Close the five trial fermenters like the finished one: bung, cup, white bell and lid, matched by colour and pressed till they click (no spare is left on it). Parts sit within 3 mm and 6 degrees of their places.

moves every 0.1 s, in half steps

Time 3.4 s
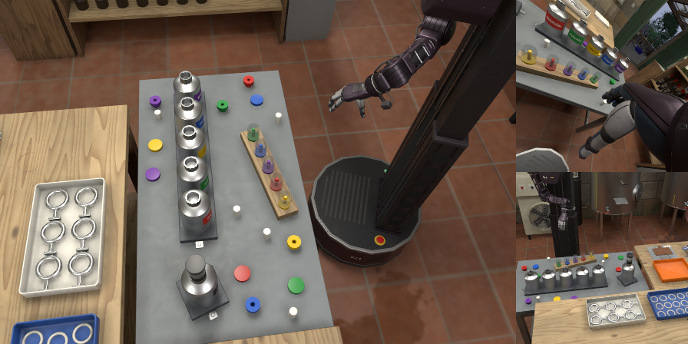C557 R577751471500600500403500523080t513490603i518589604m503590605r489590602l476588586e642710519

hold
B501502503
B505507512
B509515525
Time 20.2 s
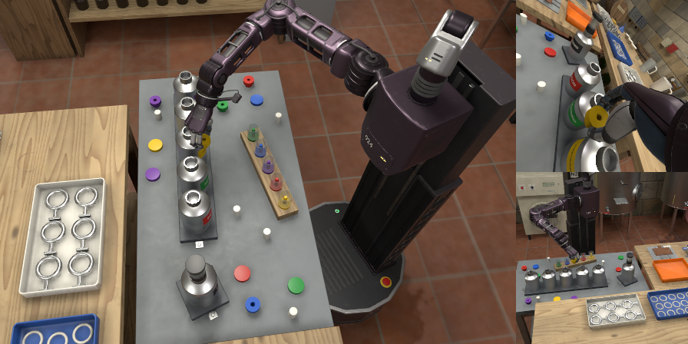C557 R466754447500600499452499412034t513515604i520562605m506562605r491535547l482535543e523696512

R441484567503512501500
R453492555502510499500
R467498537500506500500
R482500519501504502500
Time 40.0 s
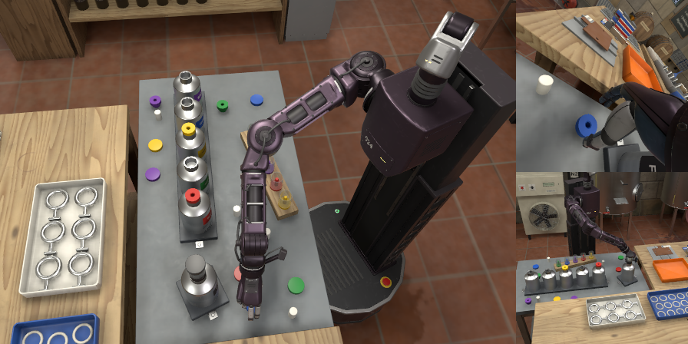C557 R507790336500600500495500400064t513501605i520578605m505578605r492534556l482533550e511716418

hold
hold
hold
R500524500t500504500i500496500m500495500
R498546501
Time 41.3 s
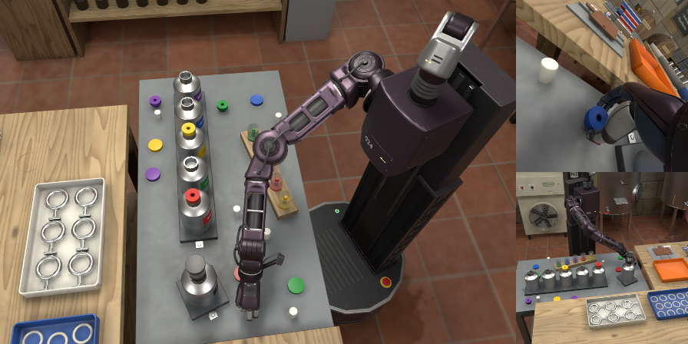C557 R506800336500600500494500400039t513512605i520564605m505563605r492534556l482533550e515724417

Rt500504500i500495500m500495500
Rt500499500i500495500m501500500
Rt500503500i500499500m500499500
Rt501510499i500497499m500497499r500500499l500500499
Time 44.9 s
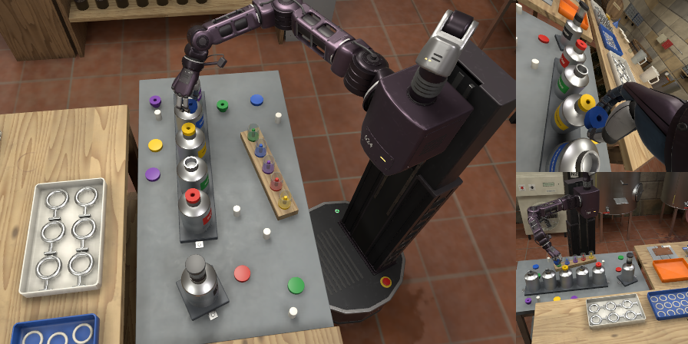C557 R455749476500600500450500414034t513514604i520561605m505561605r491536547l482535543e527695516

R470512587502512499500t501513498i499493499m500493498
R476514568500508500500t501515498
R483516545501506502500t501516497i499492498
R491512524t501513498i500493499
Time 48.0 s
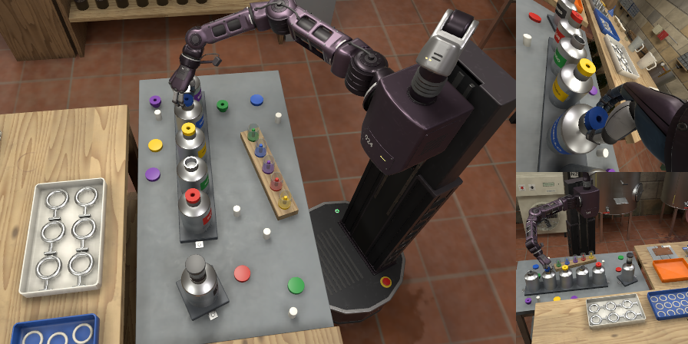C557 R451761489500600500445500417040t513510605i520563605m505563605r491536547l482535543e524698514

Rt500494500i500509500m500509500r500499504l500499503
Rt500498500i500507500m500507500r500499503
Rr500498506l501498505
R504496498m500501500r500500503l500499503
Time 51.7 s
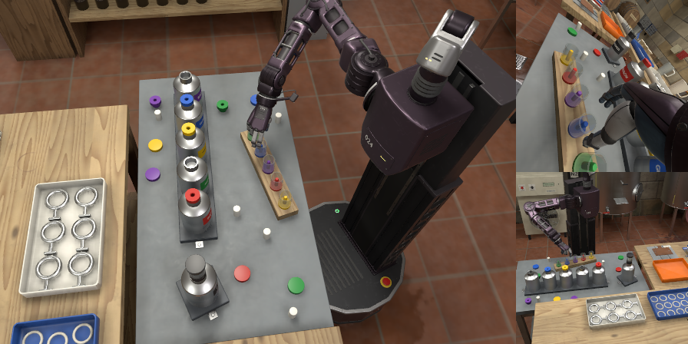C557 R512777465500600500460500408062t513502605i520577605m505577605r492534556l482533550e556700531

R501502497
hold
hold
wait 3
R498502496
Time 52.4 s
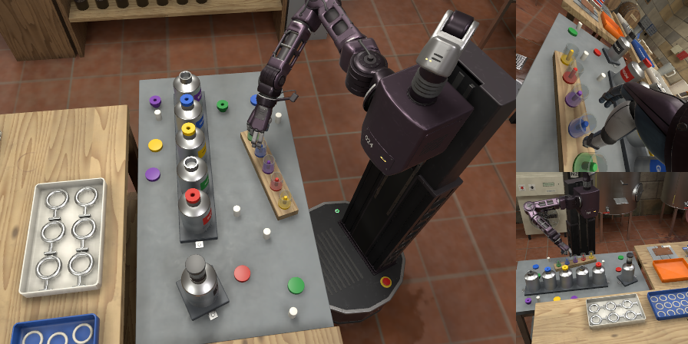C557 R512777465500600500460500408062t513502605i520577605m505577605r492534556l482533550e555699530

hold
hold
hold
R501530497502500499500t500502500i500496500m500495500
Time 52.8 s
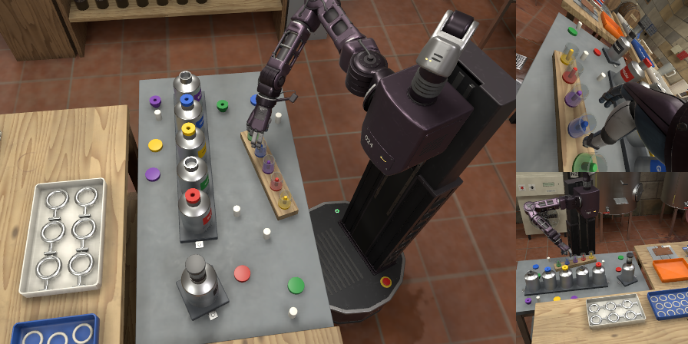C557 R512778464500600500460500408062t513502605i520577605m505576605r492534556l482533550e554699530

R499560498e446498483
R499566498i500496500m500495500e439500478
R500550496t500502500i500496500m500495500e454502482
R503526497i500495500m500495500
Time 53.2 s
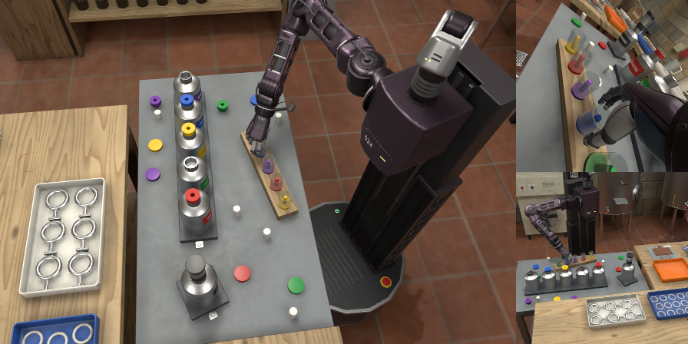C557 R511790464501600500460500408054t513504605i520571605m505570606r492534556l482533550e544699526

Rm500495500
Rt500502500i500495500m500495500
Ri500495500m500495500
Rt500502500i500495500m500495500
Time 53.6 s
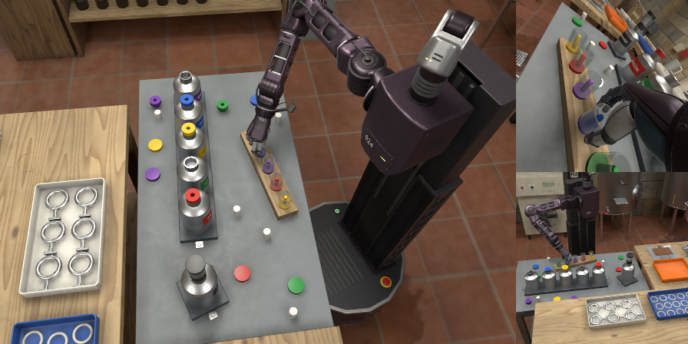C557 R512790464500600500460500408046t513506605i520565606m505563606r492534556l482533550e543699526

Rt500502500i500495500m500495500
Rt500503500i500495500m500495500
Ri500494500m500494500
Rt500503500i500494500m501500500
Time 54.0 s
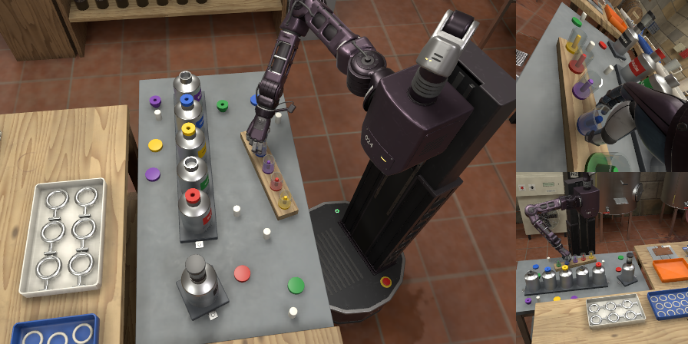C557 R512790464500600500460500408038t513508605i520559606m505559606r492534556l482533550e543699526

Rt500503500i500494500
Rt500502499i500498499m500497499
Rt500508499i499496498m500493498r500500498l500500499
Rt500510499i499494498l500500498
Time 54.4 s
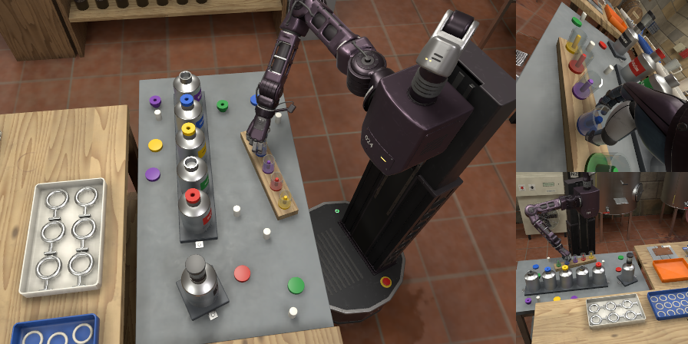C557 R512790464500600500460500408036t513509605i520558605m506558605r492534555l482533549e543699526

R501502497r500500497
Rt501512499i499493499m499493498l501500498
Rr500500498l501500498
Rt501513499r500500498
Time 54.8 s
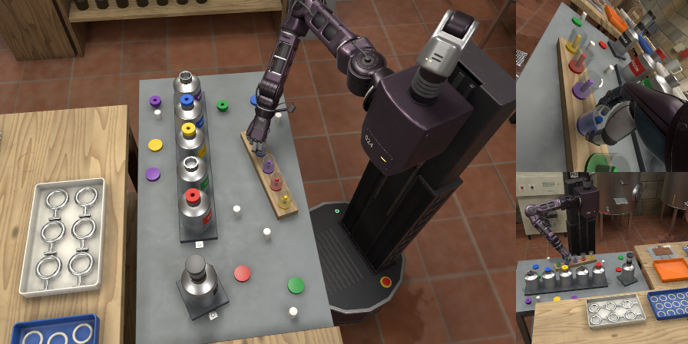C557 R511790464500600500460500408035t513509605i520557605m505557605r492533552l483533547e543699526

Ri499492498m500493498r500500498l500500498
R502502499t501515498r500500498l500500498
R502484499t501516498m500492498r500500498
R502456499i499491498r500500498l500500498
R490430502r500501498
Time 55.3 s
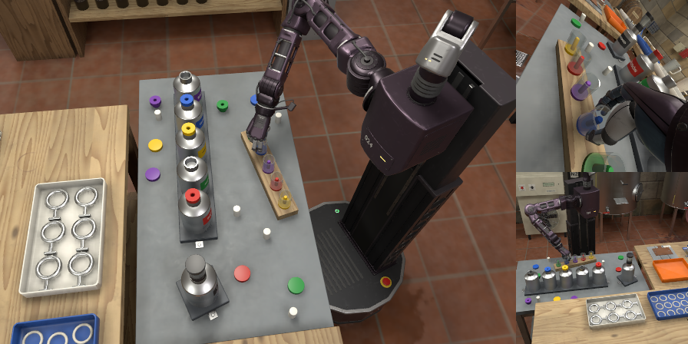C557 R511786465500600500460500408035t513510605i520557605m505557606r492533550l482533545e546698527

R473422508l500501499
R452422516m500492497l500501499
R433424522
R422428527r500501499l500501499
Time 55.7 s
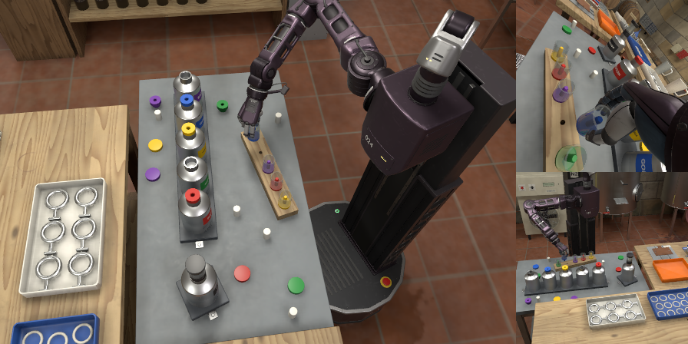C557 R505772468500600501460501408034t513509605i520557605m505557606r492534548l482534543e552695530

R419430529
R418434532
R414438533
R412442534r499501499
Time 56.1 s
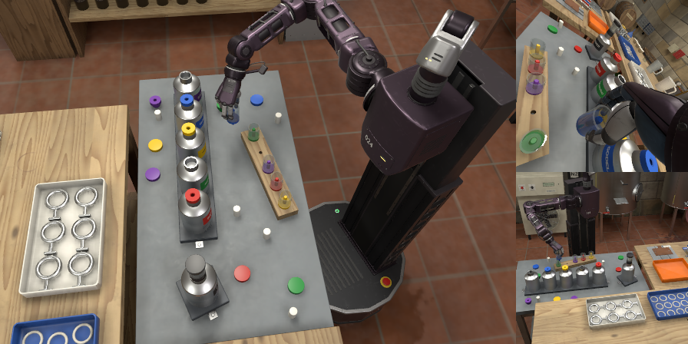C557 R485757475500600500460500408034t513509605i520557605m505557606r492535547l482535543e548696528

R408444534
R406448535
R406452535
R410458535
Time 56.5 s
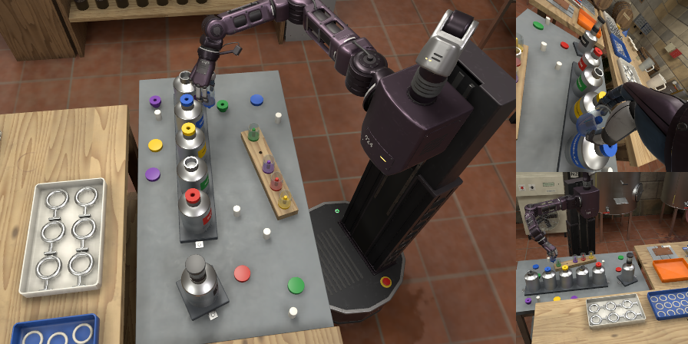C557 R466746482501600500460500408034t513509605i520557605m505557606r491536547l482535542e536696522

R418468532
R435480526
R454492519
R474500510
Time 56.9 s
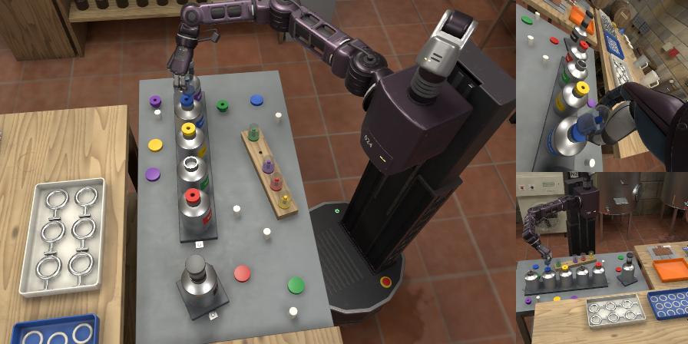C557 R452741488501600500460500408034t513509605i520557605m505557606r491536547l482535542e524696514

hold
R500500500
hold
hold
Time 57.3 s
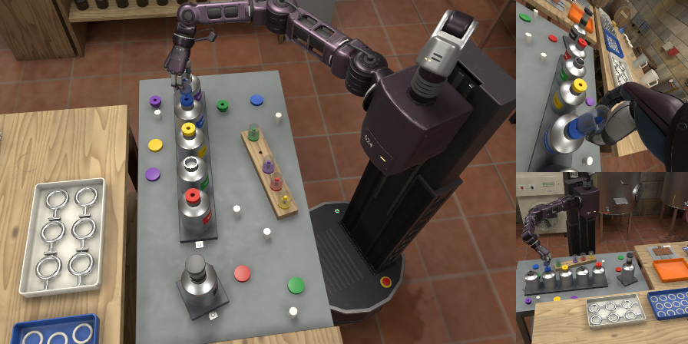C557 R450742489500600500460500408034t513509605i520557605m505557606r491536547l482535542e523696513

hold
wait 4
R504496498
hold
hold
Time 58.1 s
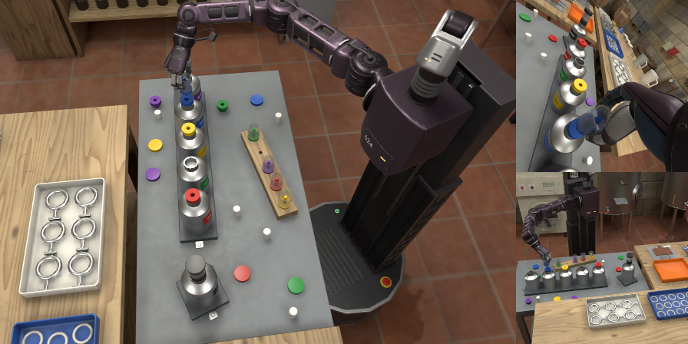C557 R451741489500600501460501408034t513509605i520557605m505557606r491536547l482535542e523696513

hold
R501510497t502528494i498486495m499486494r500500501l500500501
R499520498t504543485i497479492m499480490
R499524498t505547481i497476490m499478488
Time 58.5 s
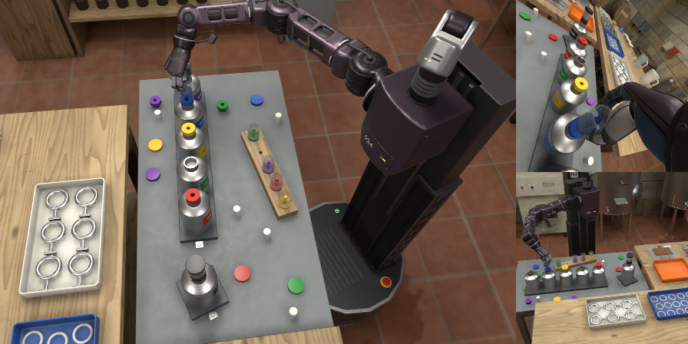C557 R450744489500600500460501408033t513510605i520556605m506556605r491536548l481535543e523696512

R501524497t505548480i496475490m498476488
R503528497i494475490m498476488r500501499
R503530497498500501500l500500499
R502534499
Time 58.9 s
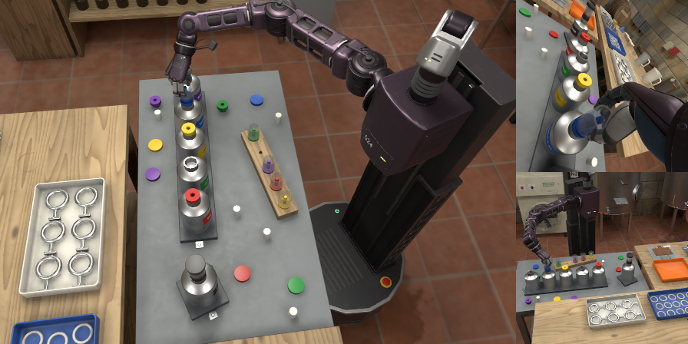C557 R450750488500600500460500408032t511511604i522555606m506557606r491536547l481535543e523698512

R502536499t509547480i494475489m498474487
R502532499e491502495
R500536500t506546480i496476489m499475487
R498534501
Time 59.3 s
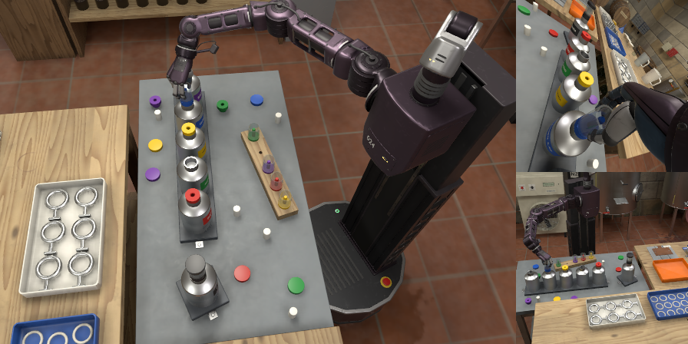C557 R451752488499600499460499408032t510510604i517555605m503555605r491536547l481535542e522698511

R499534503
hold
hold
R501512506t505539489i503480493m501483493
R501496506t502514499i501494499m500494498
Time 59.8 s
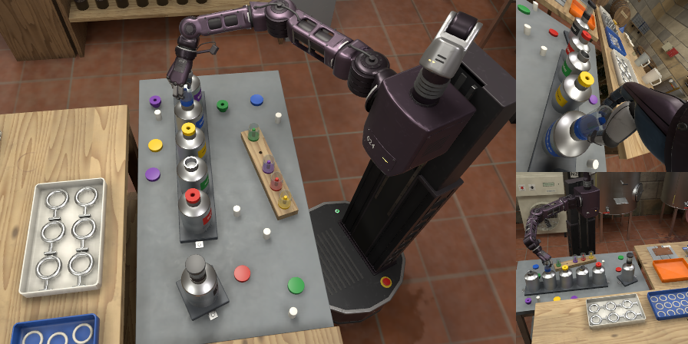C557 R450752488499600500460499408033t510509604i516555605m504555604r491536547l481535542e522698511

R500496504t500499500i499501500m499500500
R503496503t498496499i496502499m499502499
Rt498495499i497503499m499504499
Rt500490500i499516500m500518500r500498503l501499503
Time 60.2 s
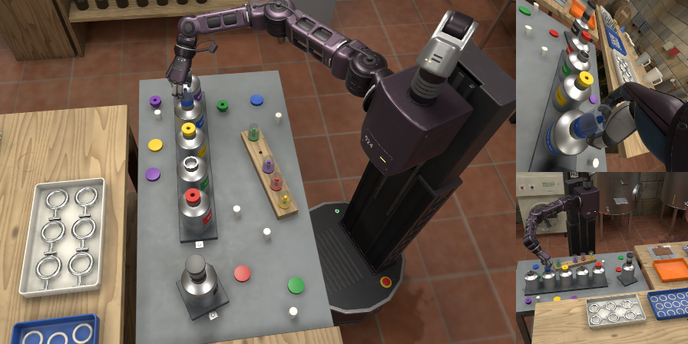C557 R450752488500600500460500408040t510506603i515560605m504558604r491536547l481535542e522698512

Rt502495501i502518500m501520500r500499503
Rt502500501i503514500m501514501r500498505l501498505
Ri504503499m501503500r500499503l500499502
R503478497t501503500i503499500r500500502
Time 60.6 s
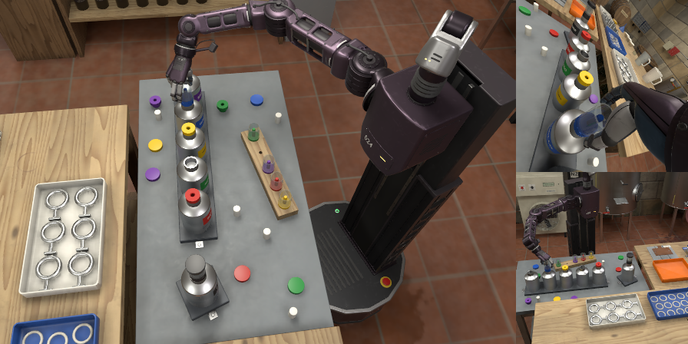C557 R450752489500600500460500408061t512502604i517576605m504576605r491534552l482533547e522698512

R501444497t501502500i502498500m501498500r500500502l500500501
R521434502
R554454508t500501500
R586484513r500500502l501500501
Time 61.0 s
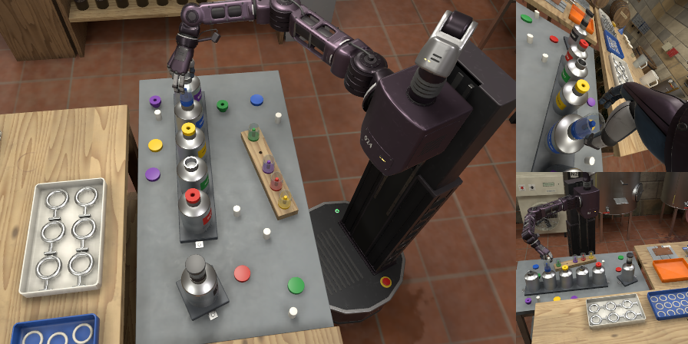C557 R455742489500600500460500408057t513504604i519574605m505574605r492534553l482533548e528696516

R601502517l500500501
R605516517l500500501
R607526517l500500501
R605532517
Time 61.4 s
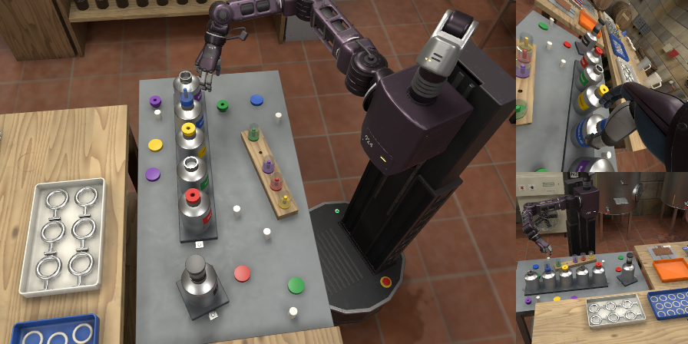C557 R475744493499600500460500408057t513504604i519574605m505574605r492534555l482533549e547696528

R603536518l501500501
R601540517
R598544516
R596550517
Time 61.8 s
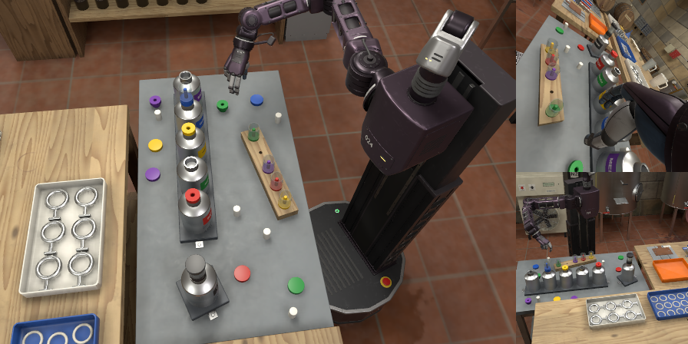C557 R496752498499600500460500408057t513504604i519574605m505574605r492534555l482533550e566695533

R592554517
R587562517
R582566515
R577572515
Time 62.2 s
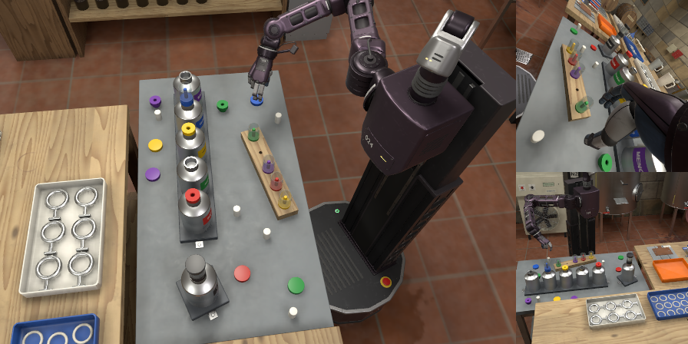C557 R514764502500600500460500408057t513504604i519574605m505574605r492534555l482533550e581695533

R570578514e558548491
R558580511e546558490
R544578508
R527566505
